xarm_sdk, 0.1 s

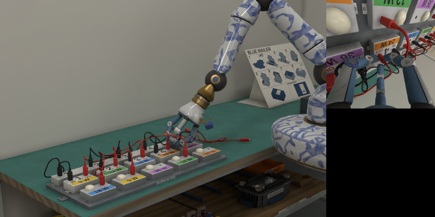R 404 406 68, 29 55 -79, 41 67 62, 18, tips 0 -17 146, 15 8 146, -15 8 145. Base. Camera -797 1572 599, 71 -66 -24, -69 -73 -2
arm.set_servo_cartesian([404.2, 406.0, 67.8, 141.9, -1.6, 150.1])
arm.set_gripper_position(110)
arm.move_thumb(0.0, -17.3, 145.6)
arm.move_index(15.4, 7.5, 145.7)
arm.move_middle(-15.1, 8.3, 145.5)
base.move(0.0, 0.0, 0.0)

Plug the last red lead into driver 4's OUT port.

arm.set_servo_cartesian([397.0, 393.3, 90.8, 144.1, -1.9, 149.7])
arm.set_gripper_position(185)
arm.move_thumb(0.0, -22.5, 146.5)
arm.move_index(20.5, 12.5, 146.3)
arm.move_middle(-20.9, 12.5, 146.2)
base.move(-0.1, -0.2, 0.0)
